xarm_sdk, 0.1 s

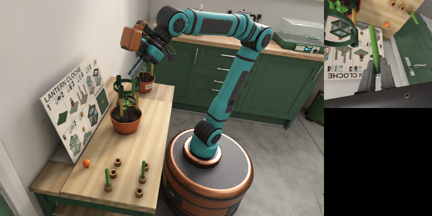R 456 352 340, 49 39 -78, -61 79 1, 10. Camera 282 994 675, 7 -81 -58, -98 -15 10
arm.set_servo_cartesian([455.6, 352.0, 339.7, 179.4, 39.0, -142.6])
arm.set_gripper_position(80)

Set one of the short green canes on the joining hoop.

arm.set_servo_cartesian([501.9, 296.0, 373.6, 180.2, 38.9, -148.5])
arm.set_gripper_position(0)
